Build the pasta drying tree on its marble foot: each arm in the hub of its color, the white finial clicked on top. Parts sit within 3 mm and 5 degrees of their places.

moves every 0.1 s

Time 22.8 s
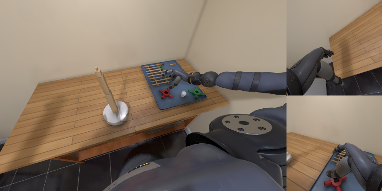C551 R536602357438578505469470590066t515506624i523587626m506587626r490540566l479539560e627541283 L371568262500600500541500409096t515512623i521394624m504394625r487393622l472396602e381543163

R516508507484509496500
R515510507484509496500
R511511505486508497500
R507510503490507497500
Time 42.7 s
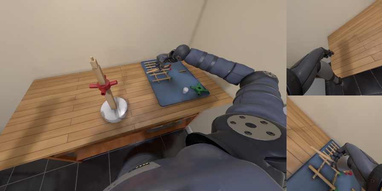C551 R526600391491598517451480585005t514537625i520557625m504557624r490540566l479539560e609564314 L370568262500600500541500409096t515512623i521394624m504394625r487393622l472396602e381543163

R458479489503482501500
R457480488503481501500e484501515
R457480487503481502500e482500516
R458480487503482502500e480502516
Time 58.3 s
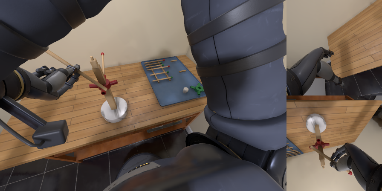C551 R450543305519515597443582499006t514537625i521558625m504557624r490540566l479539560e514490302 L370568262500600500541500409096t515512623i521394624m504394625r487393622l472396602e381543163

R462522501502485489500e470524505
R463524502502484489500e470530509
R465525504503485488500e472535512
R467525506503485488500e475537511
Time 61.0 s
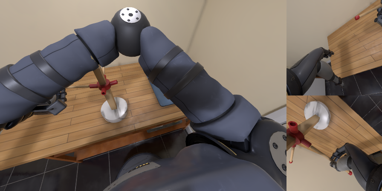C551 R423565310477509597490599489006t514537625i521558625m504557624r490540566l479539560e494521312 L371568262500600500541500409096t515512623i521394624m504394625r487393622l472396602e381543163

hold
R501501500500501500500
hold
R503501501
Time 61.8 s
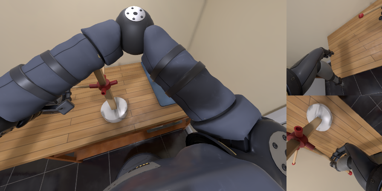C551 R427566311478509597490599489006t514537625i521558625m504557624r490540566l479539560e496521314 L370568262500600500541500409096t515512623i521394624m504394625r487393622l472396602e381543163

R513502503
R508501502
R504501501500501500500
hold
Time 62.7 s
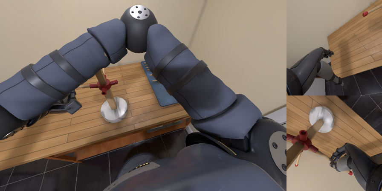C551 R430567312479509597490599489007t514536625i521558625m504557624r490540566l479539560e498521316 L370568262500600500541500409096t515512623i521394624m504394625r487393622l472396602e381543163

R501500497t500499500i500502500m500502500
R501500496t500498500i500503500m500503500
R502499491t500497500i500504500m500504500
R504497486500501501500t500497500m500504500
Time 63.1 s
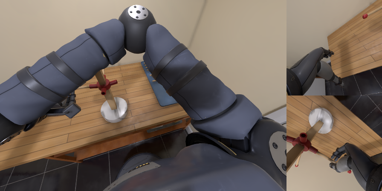C551 R431567309479509597490599489013t515533625i521562625m504561624r490540566l479539560e497521315 L370568262500600500541500409096t515512623i521394624m504394625r487393622l472396602e381543163

R505493484498505505500t500495499i501500500
R506487485497509509500t500498499i501500500m501500501e499487491
R506481493496511512500i501500500m502499501e505478492
R507476503495512513500e512474495
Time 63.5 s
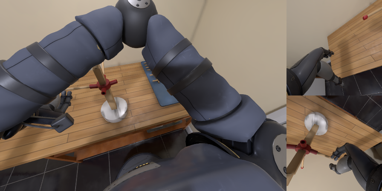C551 R434560305490511599474596487016t514530624i523562625m505562625r490540566l479539560e497516312 L371568262500600500541500409096t515512623i521394624m504394625r487393622l472396602e381543163

R508473513495513513500i501500500m501500500e518475499
R508472518495513513500t500501500e520480503
R509472522495513513500e523479503
R510473524495513513500e525481504
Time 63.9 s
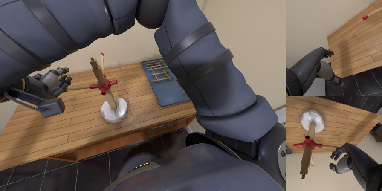C551 R438549312507518598453587487016t515531624i523562625m506562625r490540566l479539560e506506312 L371568262500600500541500409096t515512623i521394624m504394625r487393622l472396602e381543163

R512474526496513513500e525488508
R513477528496513513500
R515480530495513513500
R517483531495514513500
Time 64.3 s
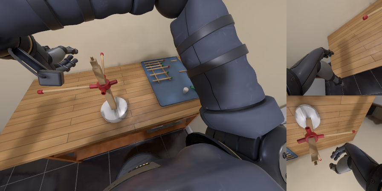C551 R445539325521528593435575492016t515531624i523562625m506562625r490540566l479539560e516503317 L370568262500600500541500409096t515512623i521394624m504394625r487393622l472396602e381543163

R519487531496514513500
R521491532496514512500
R523495532496513512500
R525499532496514512500e530505513
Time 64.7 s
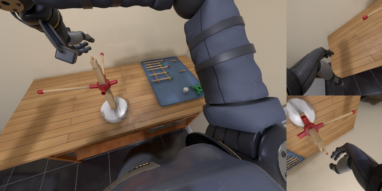C551 R455536338534539586421561503016t515531624i523562625m506562625r490540566l479539560e528505324 L370568262500600500541500409096t515512623i521394624m504394625r487393622l472396602e381543163

R527504532496514512500
R529508532496514512500
R530512532496514512500
R531515533496514512500
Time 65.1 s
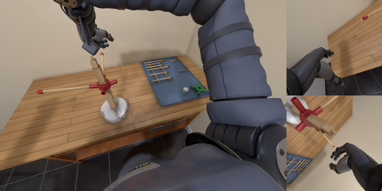C551 R468541352543552574413546518016t515531624i523562625m506562625r490540566l479539560e542509330 L370568262500600500541500409096t515512623i521394624m504394625r487393622l472396602e381543163

R533517533496514512500
R534520532496514511500e536517508
R534522532496514512500e536520507
R533524532497514512500e535527508
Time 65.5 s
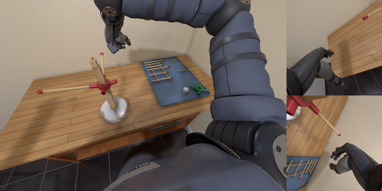C551 R483550366547564561412532534015t515531624i523562625m506562625r490540566l479539560e558518334 L370568262500600500541500409096t515512623i521394624m504394625r487393622l472396602e381543163

R534525532497514512500
R534527532496513512500
R534527532496513513500
R533528532497514513500
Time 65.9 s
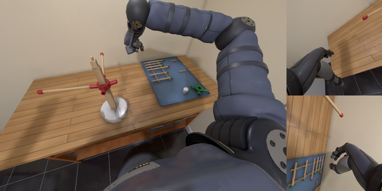C551 R497563379544576548416517551015t515531624i523562625m506562625r490540566l479539560e573530335 L370568262500600500541500409096t515512623i521394624m504394625r487393622l472396602e381543163

R532528531497514513500
R531528531497513513500e527519493
R530528531497513513500e525517492
R529528530497513513500e521519493
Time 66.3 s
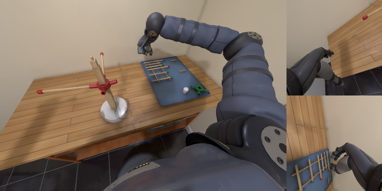C551 R510575392537586535426504567015t515531624i523562625m506562625r490540566l479539560e585539332 L370568262500600500541500409096t515512623i521394624m504394625r487393622l472396602e381543163

R527528530498513513500e518516493
R526528529498512514500
R525527528498512514500
R525527528498513514500
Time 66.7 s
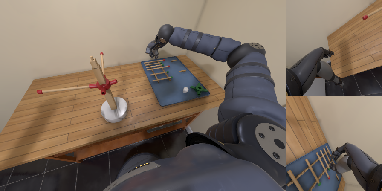C551 R521588404524594526440493580015t515531624i523562625m506562625r490540566l479539560e592546329 L370567262500600500541500409096t515512623i521394624m504394625r487393622l472396602e380543163

R523528527498513514500
R521528525497513514500
R519528522497513513500
R517528520498512513500
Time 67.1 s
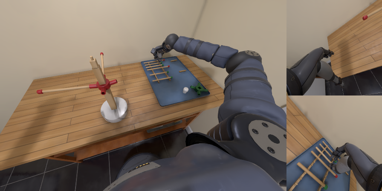C551 R530600415509598518459487590015t515531624i523562625m506562625r490540566l479539560e594552328 L370567262500600500541500409096t515512623i521394624m504394625r487393622l472396602e380543163

R513525515498510511500
R509520510498509509500
R504514506499506507500
R502510503500504505500
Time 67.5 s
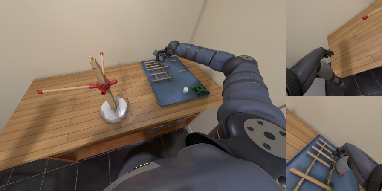C551 R533608419498599516471484595015t515531624i523562625m506562625r490540566l479539560e594556328 L370567262500600500541500409096t515512623i521394624m504394625r487393622l472396602e380543163

R501506501500503502500
R501503500500502501500
hold
R500501500
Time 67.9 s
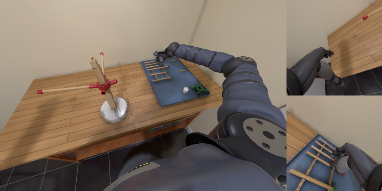C551 R533610419496599516474484595015t515531624i523562625m506562625r490540566l479539560e594557328 L370567262500600500541500409096t515512623i521394624m504394625r487393622l472396602e380543163

hold
hold
hold
R500511499499500500500e499501500
R499522499e498504500
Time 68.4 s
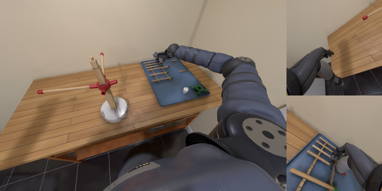C551 R533614419496599515474485595015t515531624i523562625m506562625r490540566l479539560e594558328 L370568262500600500541500409096t515512623i521394624m504394625r487393622l472396602e381543163

R500523499499500501500e497504502
R500516500e498505501
R500507500
hold
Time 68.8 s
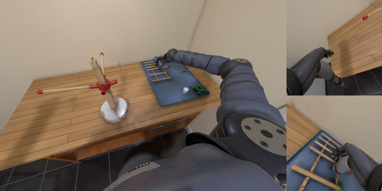C551 R533619418495599514474485595015t515531624i523562625m506562625r490540566l479539560e593560328 L370568262500600500541500409096t515512623i521394624m504394625r487393622l472396602e381543163

R500500500
hold
Rt500504500i498498500m499497500
Rm499496499
Rt500504500i499497500m499496499
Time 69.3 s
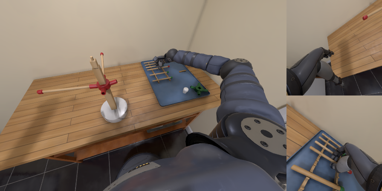C551 R533619419495599514474485595010t515535624i522560625m505559625r490540566l479539560e593560328 L370568262500600500541500409096t515512623i521394624m504394625r487393622l472396602e381543163

Rt501505500i500497500m499496499
Rt501505500i500497500m499496499
Rt501506499i499496499m499496498
Rt501508498i499495498m500495498
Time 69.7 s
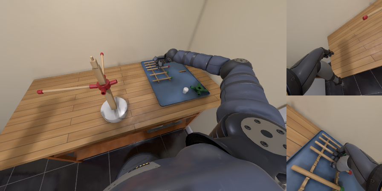C551 R532619419495599514474485595006t515536625i521558625m504557624r490540566l479539560e593560328 L370568262500600500541500409096t515512623i521394624m504394625r487393622l472396602e381543163

Rt501510498
Rt501511497
Rt500511497m501495497
Rt500510497i499495499
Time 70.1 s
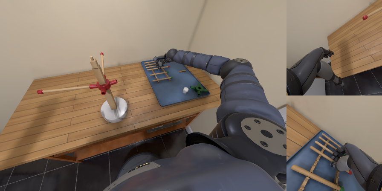C551 R533619419495599514474485595005t515537625i521558625m504557624r490540566l479539560e593560328 L370568262500600500541500409096t515512623i521394624m504394625r487393622l472396602e381543163

hold
hold
R500496500
R500491500
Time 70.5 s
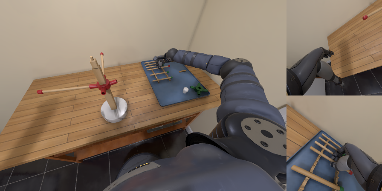C551 R532618418495599514474485595005t514537625i521557625m505557624r490540566l479539560e593560328 L370568262500600500541500409096t515512623i521394624m504394625r487393622l472396602e381543163

R500485500
R500484500
R500489500
hold
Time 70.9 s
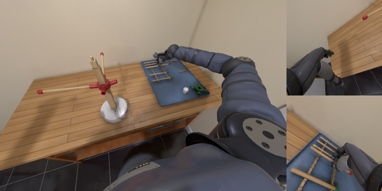C551 R532613419495599514474485595005t514537625i520558625m505557624r490540566l479539560e594558328 L370568262500600500541500409096t515512623i521394624m504394625r487393622l472396602e381543163

hold
hold
R499490496499498499500
R496480492497496499500
R491473483495493500500
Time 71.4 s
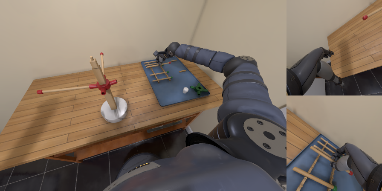C551 R532609417496599512471487595005t514537625i520558625m505557624r490540566l479539560e594556327 L370568262500600500541500409096t515512623i521394624m504394625r487393622l472396602e381543163

R486471473493489501500
R482470465490486501500
R479471461489485501500
R476473460488486500500e498487502 Le500500500
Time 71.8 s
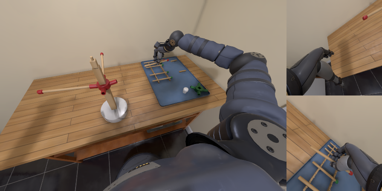C551 R524597402494600499454498589005t514537625i520558625m505557624r490540566l479539560e597552326 L370568262500600500541500409096t515512623i521394624m504394625r487393622l472396602e380543163

R475473461486488498500
R473473461485490495500
R472473461486493493500
R473473460487497492500
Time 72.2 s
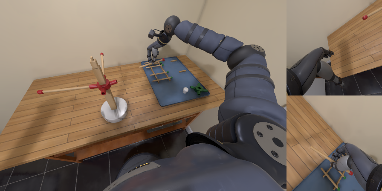C551 R513585385501598478442518579005t514537625i520558625m505557624r490540566l479539560e591546329 L370568262500600500541500409096t515512623i521394624m504394625r487393622l472396602e380543163

R475473459488500491500
R479473457491503490500e479479508
R483474455495505489500e482477505
R487475452500508490500e489478501
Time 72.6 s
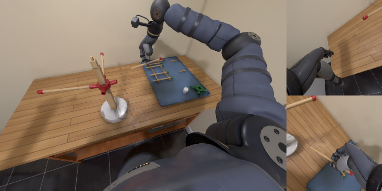C551 R505573365514593466449537578005t514537625i520558625m505557624r490540566l479539560e583538333 L370568262500600500541500409096t515512623i521394624m504394625r487393622l472396602e381543163

R491477450504510491500e491478499
R495480448507511491500
R495482449508512491500
R494486457508511492500e483474499
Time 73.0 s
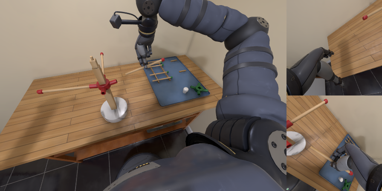C551 R502564344521594472468534588005t514537625i520558625m505557624r490540566l479539560e578528332 L370567262500600500541500409096t515512623i521394624m504394625r487393622l472396602e380543163

R493491466507508494500e483469495
R492495476505506496500e485470493
R492498484502504497500e486477494
R494499492e490487497
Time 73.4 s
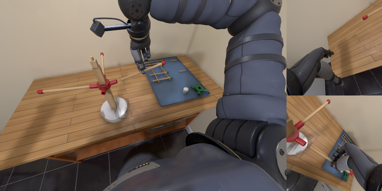C551 R499561332526594477479528594005t514537625i520558625m505557624r490540566l479539560e572516330 L370568262500600500541500409096t515512623i521394624m504394625r487393622l472396602e381543163

R496500497
R498501499
R499501500500500499500
R499500500
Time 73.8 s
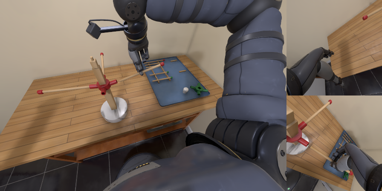C551 R498562331526594477480529594005t514537625i520558625m505557624r490540566l479539560e570515330 L370568262500600500541500409096t515512623i521394624m504394625r487393622l472396602e380543163

R499500500500500500500
hold
hold
R500500500499499503500
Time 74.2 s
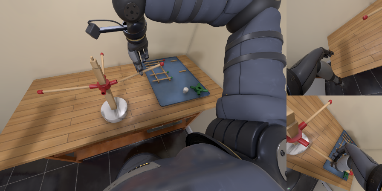C551 R497562331526594477480529594005t514537625i520558625m505557624r490540566l479539560e570515330 L370568262500600500541500409096t515512623i521394624m504394625r487393622l472396602e381543163

R499500500498499506500
R497501500498500505500
R496502499
R496501499
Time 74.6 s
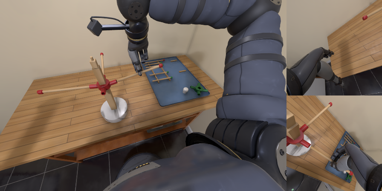C551 R496562331521595475477530593005t514537625i520558625m505557624r490540566l479539560e572517330 L370568262500600500541500409096t515512623i521394624m504394625r487393622l472396602e380543163

R497500499
hold
hold
hold
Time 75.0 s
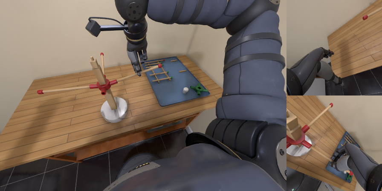C551 R495562331521595475477530593005t514537625i520558625m505557624r490540566l479539560e571517330 L370568262500600500541500409096t515512623i521394624m504394625r487393622l472396602e381543163

R500500500
hold
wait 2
R500500500500499500500
R500501500
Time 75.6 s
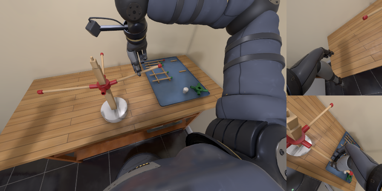C551 R495563331521594475477530593005t514537625i520558625m505557624r490540566l479539560e571517330 L370568262500600500541500409096t515512623i521394624m504394625r487393622l472396602e381543163

R498501500
R496501499
R492502497
R488503496
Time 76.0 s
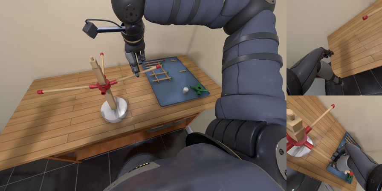C551 R493563330521595475477530593005t514537625i520558625m505557624r490540566l479539560e569517331 L370568262500600500541500409096t515512623i521394624m504394625r487393622l472396602e380543163

R487503496
R488503497
R492502498
R497500499
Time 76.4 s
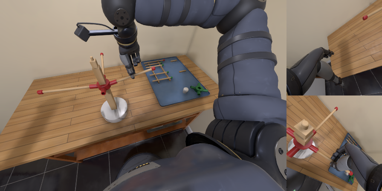C551 R489564329521594475477530593005t514537625i520558625m505557624r490540566l479539560e564516332 L371568262500600500541500409096t515512623i521394624m504394625r487393622l472396602e381543163

hold
R500500500
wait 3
R500499500t500501499i500497499m500498499
R500498500t501500500i500499500m500499500
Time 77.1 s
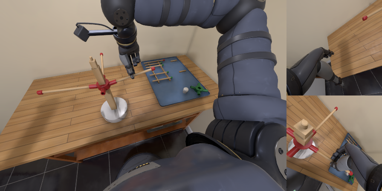C551 R488564329521595475477530593006t514536625i520557625m505557624r490540566l479539560e564516332 L370568262500600500541500409096t515512623i521394624m504394625r487393622l472396602e381543163

R499497501t500499500i500502500m500502500
R499496501t500498500i500503500m500503500
R498492502t500497500i499504500m500504500
R498487505t500494500i500504500m500505501
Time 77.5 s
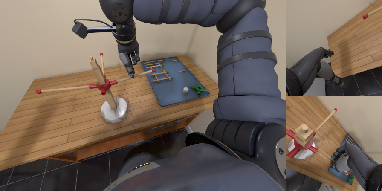C551 R488562330521595475477530593012t515533625i520560625m504560624r490540566l479539560e563515332 L370568262500600500541500409096t515512623i521394624m504394625r487393622l472396602e381543163

R501487518502500501500t500497499i502502500m501503501
R506492531503500502500m501500501e511501498
R511504540503500502500t500501499i502500500m501499501
R514514544503500502500i502500500
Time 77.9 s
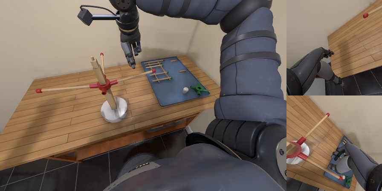C551 R490559342519596478476526593017t515531624i522562625m505562625r490540566l479539560e567516331 L371568262500600500541500409096t515512623i521394624m504394625r487393622l472396602e381543163

R516521545502500502500m501500500
R516522544502500502500
R516523544503500502500
R515522544503500503500
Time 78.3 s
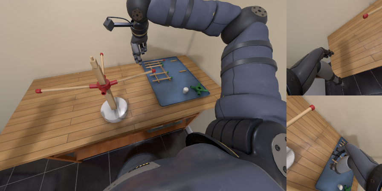C551 R496569361517597481475523594016t515531624i524562626m506562625r490540566l479539560e574525333 L370568262500600500541500409096t515512623i521394624m504394625r487393622l472396602e381543163

R515522544502500503500e510514501
R515522544503500502500
R515521544503500502500
R514520544503499503500
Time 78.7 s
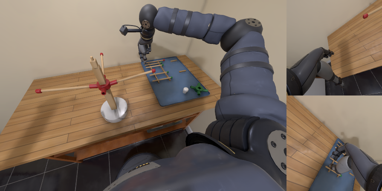C551 R503578381513598484474519595016t515531624i524562626m506562625r490540566l479539560e578532334 L370568262500600500541500409096t515512623i521394624m504394625r487393622l472396602e381543163

R514519545504499503500
R515519545505499503500
R515518545505500504500e500512502
R515517545506500504500e497510503
